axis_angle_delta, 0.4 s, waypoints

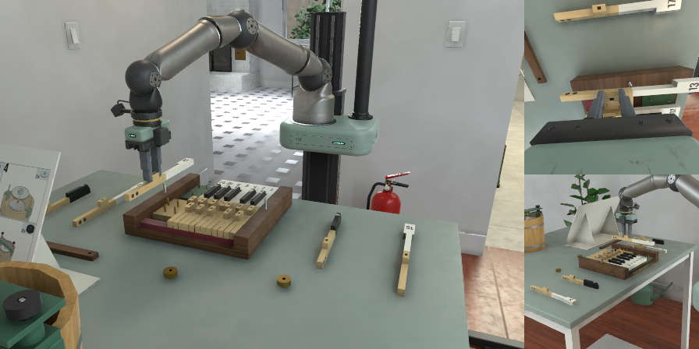R 704 -217 119, 0 -1 -100, -100 2 0, 25. Base. Camera 1495 370 464, -88 -34 -34, -36 93 0

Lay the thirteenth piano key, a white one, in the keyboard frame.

position: -1.3 7.2 -0.9; rotation: 0.61 -0.08 -0.79 1.1; gripper: 1.3
base: 0.0 -0.1 0.0
